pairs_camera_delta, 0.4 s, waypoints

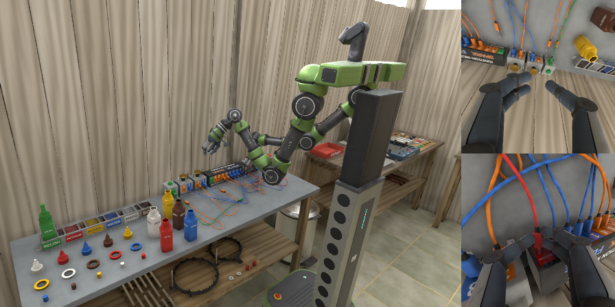R 111 119 1987, -41 90 15, -67 -19 -71, 8, tips 0 -13 144, 12 12 146, -12 12 146. L -117 -9 1528, -40 72 57, -64 23 -73, 22, tips 0 20 145, 12 -19 147, -12 -19 146. Base. Camera 902, 5 -92 -38

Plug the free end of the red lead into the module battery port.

R: position x=-12 y=-8 z=+12 rotation rx=+0.6 ry=-0.2 rz=+0.5 grip=-8 thumb thumb_x=+0 thumb_y=+22 thumb_z=-11 index index_x=+0 index_y=-20 index_z=-9 middle middle_x=+0 middle_y=-21 middle_z=-10 | L: position x=+0 y=+0 z=+0 rotation rx=+0.2 ry=+0.1 rz=-0.2 grip=+1 thumb thumb_x=+0 thumb_y=+1 thumb_z=+0 index index_x=+0 index_y=+0 index_z=+0 middle middle_x=+0 middle_y=-1 middle_z=+0 | base forward=+0 left=+0 turn_left=+0.0
